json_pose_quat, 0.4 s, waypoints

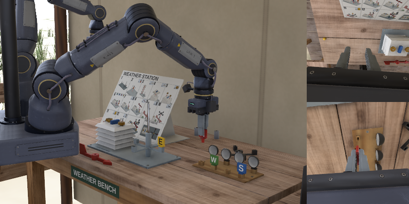R 556 -315 131, 0 -1 -100, 97 26 0, 5. L 402 299 315, 0 0 -100, 21 -98 0, 34. Base. Camera -310 -1598 533, 46 87 -19, 89 -46 0
{"right": {"position": [0.556, -0.315, 0.131], "rotation": [0.003, 0.608, 0.794, -0.002], "gripper": 0.005}, "left": {"position": [0.402, 0.299, 0.315], "rotation": [0.000, -0.994, -0.105, -0.001], "gripper": 0.034}, "base": [0.000, 0.000, 0.000]}

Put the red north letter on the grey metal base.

{"right": {"position": [0.510, -0.154, 0.129], "rotation": [0.000, 0.608, 0.794, -0.001], "gripper": 0.000}}
